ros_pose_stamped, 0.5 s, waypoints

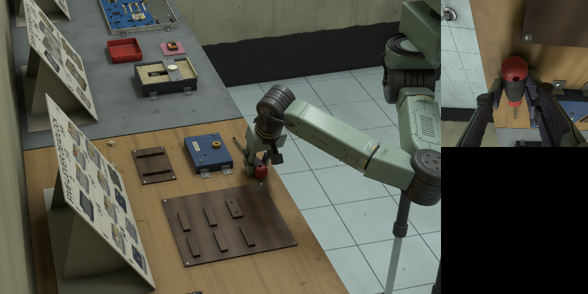R 621 36 22, 6 -42 -91, 99 16 -1, 33. Base. Camera 982 1520 1063, -15 -82 -55, -98 18 -1
pose: {position: {x: 0.6208, y: 0.0360, z: 0.0223}, orientation: {x: 0.632, y: 0.744, z: -0.142, w: 0.163}}
gripper: {position: 0.0327}
base: {forward: 0.0000, left: 0.0000, turn_left: 0.000}

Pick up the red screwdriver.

pose: {position: {x: 0.6372, y: 0.0396, z: 0.0746}, orientation: {x: 0.678, y: 0.713, z: -0.086, w: 0.158}}
gripper: {position: 0.0270}
